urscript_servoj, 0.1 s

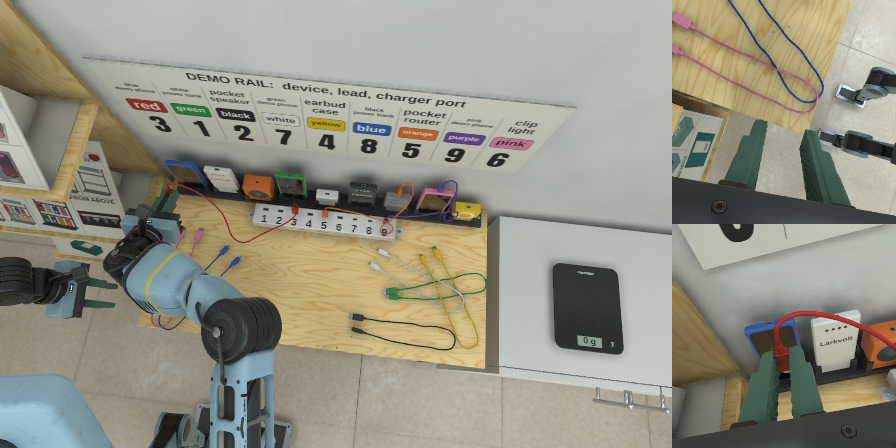R joints 125 -3 -118 82 38 -68 -71, 652 61 207, 90 1 -44, 1 -100 1, 11. L joints 138 52 -124 124 104 -48 -19, 418 160 157, 6 -40 -91, -99 -14 0, 30. Torso joints 446. Base. Camera 350 -361 1123, 30 4 -95, 13 -99 0
servoj([2.1841, -0.0496, -2.0636, 1.4354, 0.6707, -1.1869, -1.2458]) # right
rq_move(229) # right
servoj([2.4055, 0.9015, -2.1631, 2.1644, 1.8219, -0.8301, -0.3398]) # left
rq_move(184) # left
set_torso([0.446])
set_base([0.000, 0.000, 0.0000])

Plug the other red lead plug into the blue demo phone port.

servoj([2.1852, -0.0451, -2.0639, 1.4411, 0.6684, -1.1868, -1.2431]) # right
rq_move(255) # right
servoj([2.4061, 0.8969, -2.1625, 2.1649, 1.8206, -0.8296, -0.3342]) # left
set_base([0.006, 0.019, -0.0011])
